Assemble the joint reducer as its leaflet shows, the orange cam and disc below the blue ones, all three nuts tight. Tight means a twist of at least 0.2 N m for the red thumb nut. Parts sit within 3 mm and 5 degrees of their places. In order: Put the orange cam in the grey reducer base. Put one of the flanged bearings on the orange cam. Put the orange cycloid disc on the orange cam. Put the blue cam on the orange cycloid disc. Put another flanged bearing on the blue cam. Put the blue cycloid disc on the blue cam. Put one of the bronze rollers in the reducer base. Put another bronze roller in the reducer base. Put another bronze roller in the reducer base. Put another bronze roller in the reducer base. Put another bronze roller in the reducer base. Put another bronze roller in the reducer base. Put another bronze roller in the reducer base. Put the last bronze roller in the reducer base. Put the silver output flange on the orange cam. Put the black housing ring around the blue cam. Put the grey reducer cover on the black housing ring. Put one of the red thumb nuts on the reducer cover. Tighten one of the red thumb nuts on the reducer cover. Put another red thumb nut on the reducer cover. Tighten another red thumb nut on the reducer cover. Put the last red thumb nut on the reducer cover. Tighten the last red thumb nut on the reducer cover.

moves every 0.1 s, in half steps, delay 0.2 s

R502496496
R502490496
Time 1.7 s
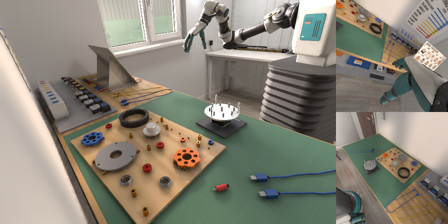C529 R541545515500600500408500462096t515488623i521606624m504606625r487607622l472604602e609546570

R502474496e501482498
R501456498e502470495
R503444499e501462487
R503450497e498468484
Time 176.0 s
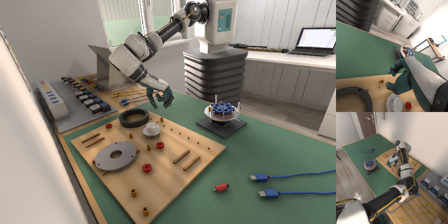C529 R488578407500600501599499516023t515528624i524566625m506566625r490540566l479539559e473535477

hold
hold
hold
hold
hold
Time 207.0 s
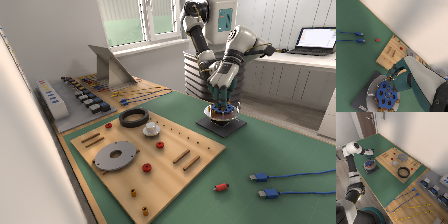C529 R545573386500600500427500432003t515536624i524553625m506554625r490543556l478542551e553565471

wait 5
R501498503
R502504501
R500508500
R500508500
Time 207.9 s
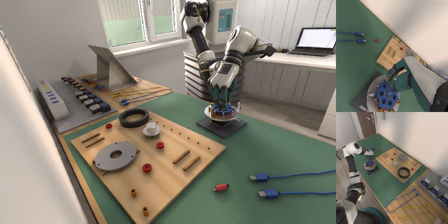C529 R545573386500600500427500432003t515536624i524553625m506554625r490543556l478542551e553566472

R502504501
R501502503
R501500503
R501502503
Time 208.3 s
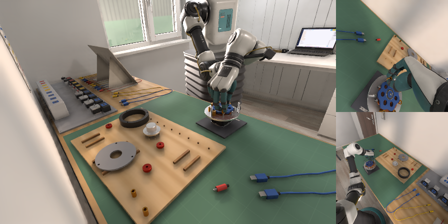C529 R544575386500600500427500432003t515536624i524553625m506554625r490543556l478542551e552566472

hold
R501496503
hold
hold
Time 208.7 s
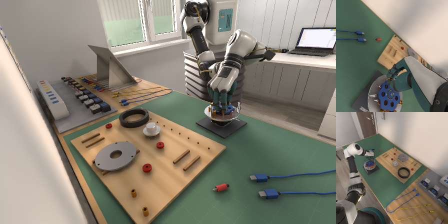C529 R544576386500600500427500432002t515536624i524553625m506554625r490543556l478542551e552566472

Rt499508498m500496499
hold
hold
hold
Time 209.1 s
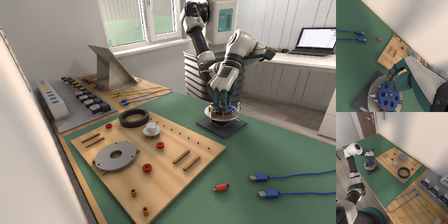C529 R544575386500600500427500432003t514536624i524553625m506555625r490543556l478542551e552566472

hold
hold
hold
R501496503
R503494503
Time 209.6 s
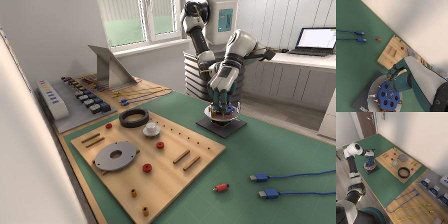C529 R544575386500600500427500432003t514536624i524553625m506555626r490543556l478542551e552566472

hold
R504498501
R502500501
R501502503
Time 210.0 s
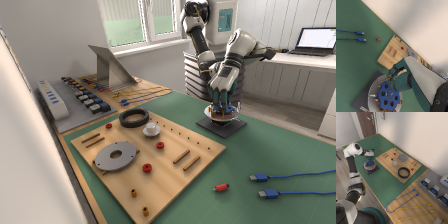C529 R545576386500600500427500432003t514536624i524553625m506555626r490543556l478542551e552566472

R501502503
hold
R501500503
hold
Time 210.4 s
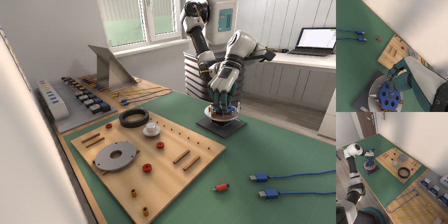C529 R545576386500600500427500432003t514536624i524553625m506555626r490543556l478542551e552566472

hold
Rm500495497
hold
hold
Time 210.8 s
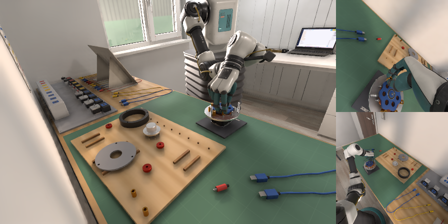C529 R545577386500600500427500432003t514536624i524553625m506555626r490543556l478542551e552567473

Rt500504499i499498500m500497499
Rt500501500i500499500m500499500
Rt500498500i500502500m500502500
Rt500496500i500506500m500504500
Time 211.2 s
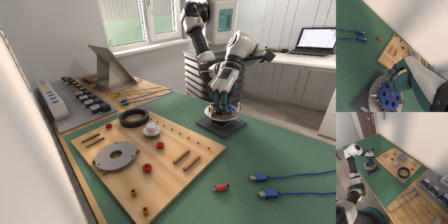C529 R545577386500600500427500432004t514535625i524553626m506555626r490543556l478542551e552567473

Rt500491500i500510500m500511500r500499502l500500501
Rt501491500i500512500m500511500r500497503l501498503
Rt501496500i500508500m500507500r500498506l501498505
Rm500502500r500500504l501499503
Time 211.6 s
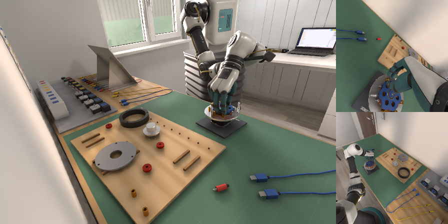C529 R545577386500600500427500432023t515527625i524564626m506566626r490541558l478540553e552567473

Rr500500503l500500502
Rt500501500r500500502l500500502
Rr500500502
Rr500500502
R501486503r500500502l501500502
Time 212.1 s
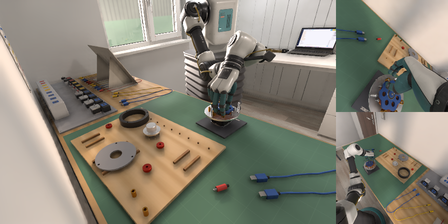C529 R545577386500600500427500432024t515528625i524566626m506566626r490541563l478540557e552567473

R501466503r500500502
R490448503
R471438504r500499501l500500501
R445446505
R418466508
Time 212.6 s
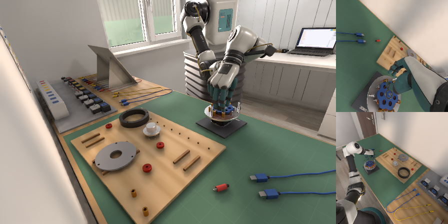C529 R543570386500600500427500431024t515528625i524566626m506566626r490541565l479539559e551564469

R400488510500502500500
R393498511
R392500509500502500500
R394502509
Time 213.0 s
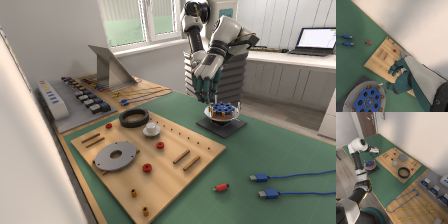C529 R526565387500600500427500432024t515528625i524566626m506566626r490540566l478539559e533565467

R394502509500502500500
R393498511
R396496510500502500500
R405496509
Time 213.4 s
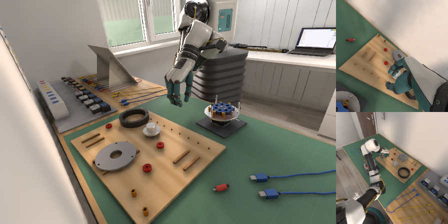C529 R504566388500600500426500433024t515528625i524566626m506566626r490540566l478539559e507562471

R423496507500502500500
R438494507
R457494505
R480496503
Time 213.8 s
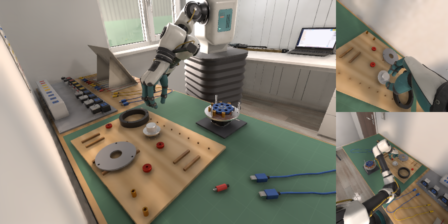C529 R485566389501600500425501434024t515528625i524566626m506566626r490540566l478539559e487553477

hold
hold
hold
hold
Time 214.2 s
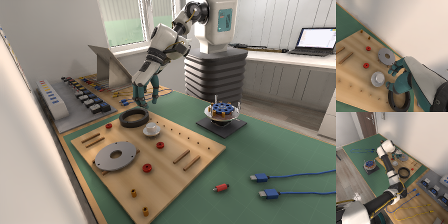C529 R481566390501600500425501434024t515528625i524566626m506566626r490540566l478539559e484551479

B501500500
B505502500
B511504500
B518506500
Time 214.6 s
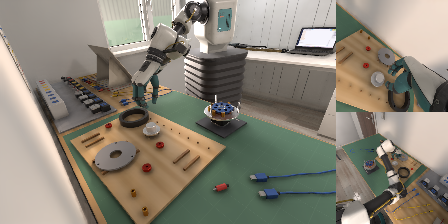C529 R481566389501600500425501434024t515528625i524566626m506566626r490540566l478539559e484551478

B524508500
B529510500
B534512500
R502496501 B539514500
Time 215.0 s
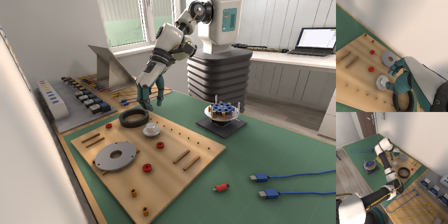C529 R488566381501600500425500434024t515528625i524566626m506566626r490540566l478539559e491551470

B542514500
B545515500
B548517500
B548517500
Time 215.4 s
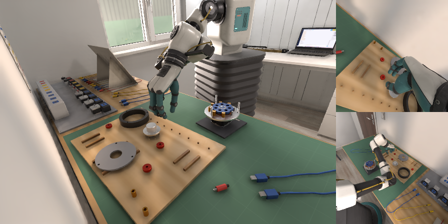C529 R499566366501600500425500434024t515528625i524566626m506566626r490540566l478539559e503551454

B550517500
B550517500
B548517500
B546516500
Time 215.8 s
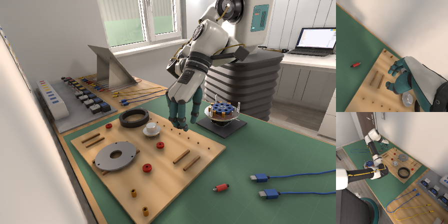C529 R514566347500600500425500434024t515528625i524566626m506566626r490540566l478539559e517551436

B544515500
B540514500
B536512500
B531511500
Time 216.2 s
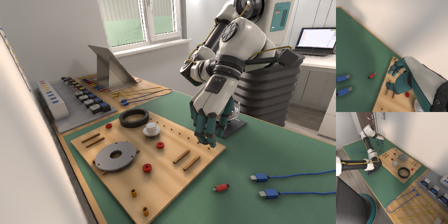C529 R527566331500600500425501434024t515528625i524566626m506566626r490540566l478539559e529551421

B526509500
B520507500
B515505500
B509503500
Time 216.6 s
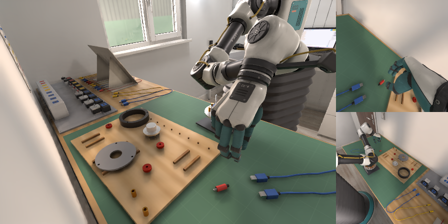C529 R535566321500600500425500434024t515528625i524566626m506566626r490540566l478539559e537550411

hold
hold
R483498506
R464504504
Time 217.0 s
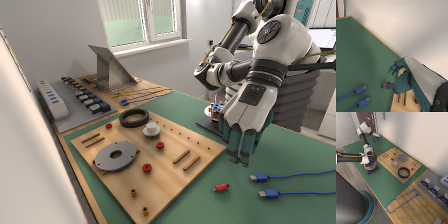C529 R536566320500600500425500434024t515528625i524566626m506566626r490540566l478539559e538550409

R444508502
R430510504500502500500
R414512508
R403516509
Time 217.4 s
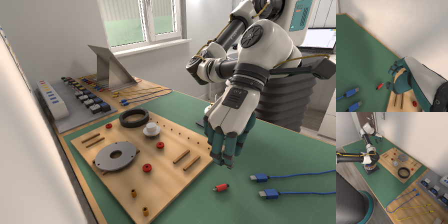C529 R523569320500600501425501434024t515528625i524566626m506566626r490540566l478539559e528542414

R394516509497502501500
R397514508
R399512507
R401512508500502500500
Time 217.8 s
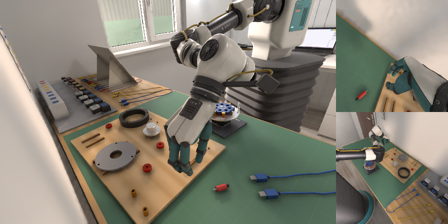C529 R501573322500600500424500435024t515528625i524566626m506566626r490540566l478539559e516520420

R407514508
R416514509499502502500
R431512508499502502500
R443510509
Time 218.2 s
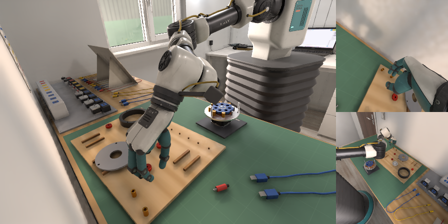C529 R482576322500600500423500436024t515528625i524566626m506566626r490540566l478539559e516521420

R459508508
R470504506
R483498504
hold
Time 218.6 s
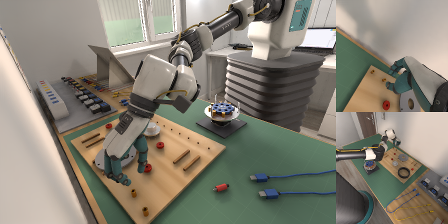C529 R474578323500600500423500436024t515528625i524566626m506566626r490540566l478539559e519528417

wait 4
R505496504
hold
R505496504
hold
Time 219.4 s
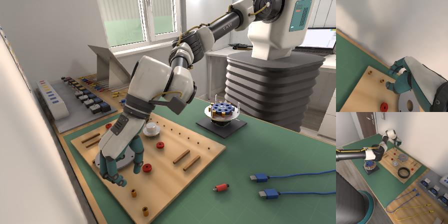C529 R473578323500600500423500436024t515528625i524566626m506566626r490540566l478539559e520528416

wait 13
R500514504
R500534506
R500544504
R500538504
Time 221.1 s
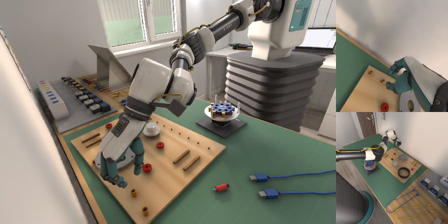C529 R473583323500600500423500436024t515528625i524566626m506566626r490540566l478539559e521531416

R503532503
R503526503
R503520503
R503512503
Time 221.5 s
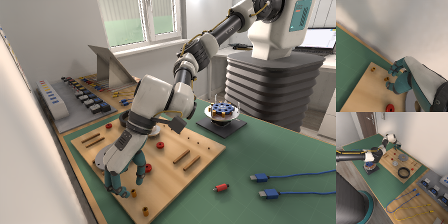C529 R473590323500600500423500436024t515528625i524566626m506566626r490540566l478539559e525536414

R503506503
hold
hold
hold
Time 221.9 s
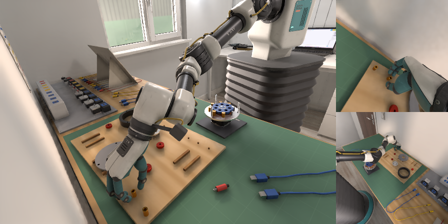C529 R473592323500600500423500436024t515528625i524566626m506566626r490540566l478539559e526538413

hold
hold
hold
R500494504
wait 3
Rt500506500i500494500m500494500
hold
Ri500494500m500494500
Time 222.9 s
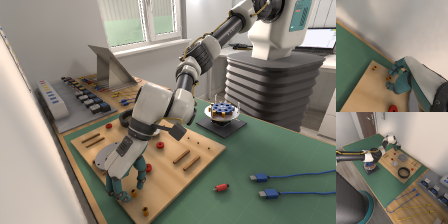C529 R472592323500600500423500436018t515530625i524563626m506564626r490540566l478539559e526538413

Rt500505500i500493500m500494500
Rt500505500i500494500m500494500
Rt500505500i500493500m500494500
Rt500500499i500498499m500494499
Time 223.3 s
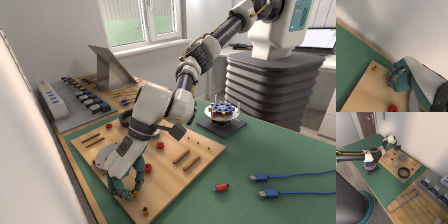C529 R472592323500600500423500436006t515536625i524556626m506556626r490540566l478539559e526538413

Rt500504499i499497499m500498499
Rt501509497i499496498m500497498r500501498l501500498
Rt501511497m500499498r500500497
Rt500508498l501500497
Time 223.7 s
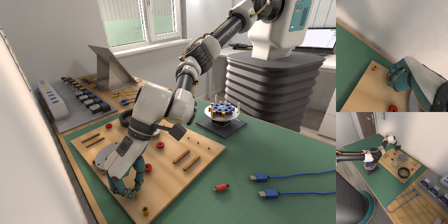C529 R472592323500600500423500436004t515536625i524555626m506555626r490540565l479539559e526538413

Rr500500497
R503488503t500506498m499496498r500500497l500500498
R503472503r500500497l500500498
R503452503r500501497l500500498
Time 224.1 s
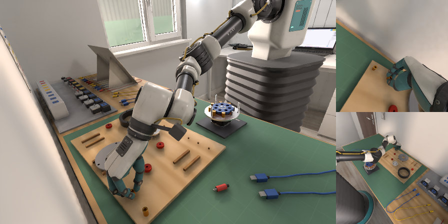C529 R472592323500600500423500436003t515537624i524555626m506556625r490540562l479540556e526538413

R504436506t501507498m500497499l500501498
R510422502500502500500
R521414495r500501499l500501499
R544420484r500501499l500501499
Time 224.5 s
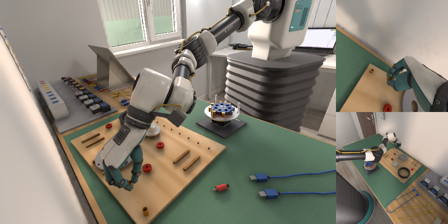C529 R473578322500600500423500437003t515537624i524554626m506555625r490541559l479541553e521530416

R570442477500502500500
R591462479i498495498m500496498r499501499l500500499
R602476489t501508497r499501499l500500499
R604482502r500501498
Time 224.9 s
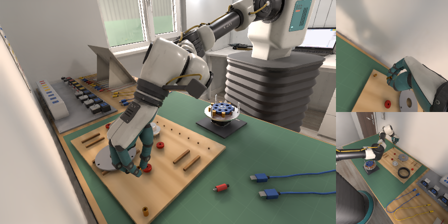C529 R485568318500600500422499438003t515537624i524554626m506555625r490542558l478541553e521528414

R604484513501502498500t501509497l500501499
R597484519
R590486523
R578490521
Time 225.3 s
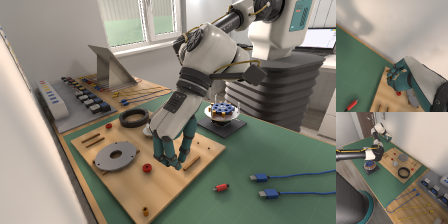C529 R506565319500600500421499438003t515537624i524554626m506555625r490543556l478542551e520529416

R559492518500502500500
R541494511
R521494508
R507496503
